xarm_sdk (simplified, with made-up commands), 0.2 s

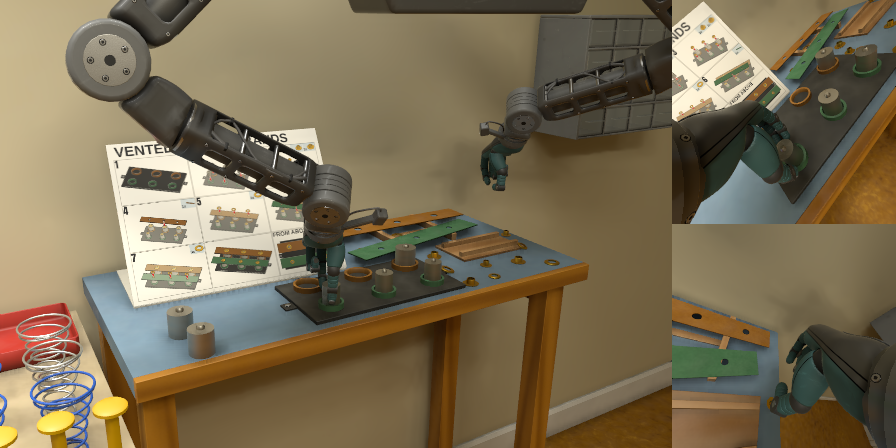R 357 -315 111, 0 -1 -100, 98 -21 1, 21, tips 16 22 106, 17 72 107, 6 43 74, -10 40 66. L 100 167 43, 0 -1 -100, -98 21 0, 43, tips 15 -18 124, 24 -75 126, 6 -75 125, -10 -41 63. Base. Camera -888 511 500, 89 -32 -31, -34 -94 0
right.set_servo_cartesian([356.9, -315.0, 111.4, 179.7, 0.5, 77.7])
right.set_gripper_position(185)
right.move_thumb(16.4, 21.7, 106.2)
right.move_index(16.7, 71.9, 107.3)
right.move_middle(6.3, 43.3, 74.1)
right.move_ring(-10.2, 40.3, 66.2)
left.set_servo_cartesian([99.6, 167.5, 42.7, -179.9, -0.4, -102.1])
left.set_gripper_position(380)
left.move_thumb(15.0, -17.6, 124.3)
left.move_index(24.1, -75.5, 125.8)
left.move_middle(6.4, -75.5, 125.0)
left.move_ring(-10.0, -41.1, 62.7)
base.move(0.0, 0.0, 0.0)

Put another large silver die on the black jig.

right.set_servo_cartesian([356.9, -315.0, 111.4, 179.7, 0.4, 77.7])
right.set_gripper_position(187)
right.move_thumb(16.4, 21.7, 106.6)
right.move_index(16.5, 71.9, 107.3)
right.move_middle(6.3, 43.3, 74.2)
right.move_ring(-10.2, 40.3, 66.3)
left.set_servo_cartesian([99.5, 167.9, 62.7, -179.9, -0.4, -102.1])
left.set_gripper_position(445)
left.move_thumb(15.0, -12.6, 124.3)
left.move_index(24.1, -81.0, 124.8)
left.move_middle(6.4, -81.0, 125.0)
left.move_ring(-10.0, -40.6, 65.5)
